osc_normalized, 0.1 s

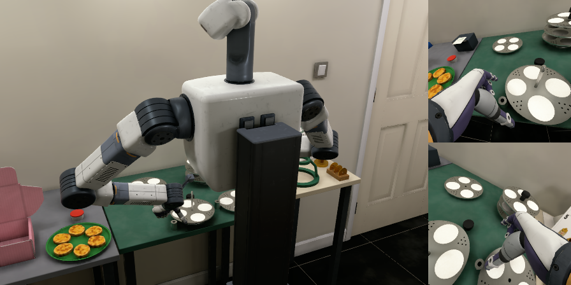R 515 -143 96, -1 26 -97, 100 2 0, 69, tips 15 -12 123, 15 101 125, 6 44 73, -10 41 62, -21 38 57. L 390 86 61, 18 -38 -91, -91 -42 0, 72, tips 15 12 123, 15 -106 124, 6 -44 74, -10 -40 66, -21 -39 59. Base. Camera -887 499 937, 84 -38 -39, -41 -91 1

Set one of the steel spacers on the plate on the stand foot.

[0.011, -0.019, 0.020, 0.000, 0.000, 0.000, -0.45, 0.000, 0.000, 0.000, 0.000, 0.000, 0.000, 0.000, 0.000, 0.000, 0.000, -0.001, 0.009, 0.000, 0.000, 0.000, -0.013, 0.007, 0.001, 0.000, 0.000, 0.000, -0.51, 0.000, 0.000, 0.000, 0.000, 0.000, 0.000, 0.000, 0.000, 0.000, 0.000, 0.000, 0.000, 0.000, 0.000, 0.000, 0.000, 0.000, 0.000]
